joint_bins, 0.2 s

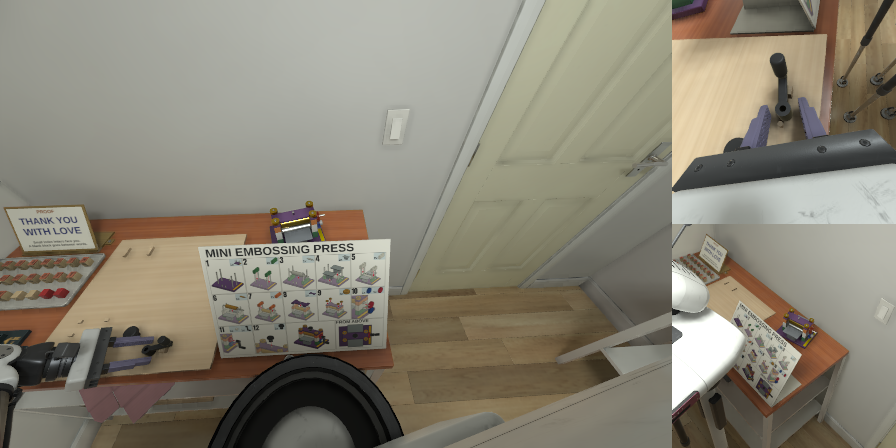R joints -97 73 93 63 57 103 114, 533 391 29, 10 -78 -62, -99 -13 0, 40. Torso joints 682. Base. Head -15 46. Camera 248 -21 654, 67 -18 -72, -26 -97 0

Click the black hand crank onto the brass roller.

128 128 128 128 128 128 128 18 128 128 128 128 128 128
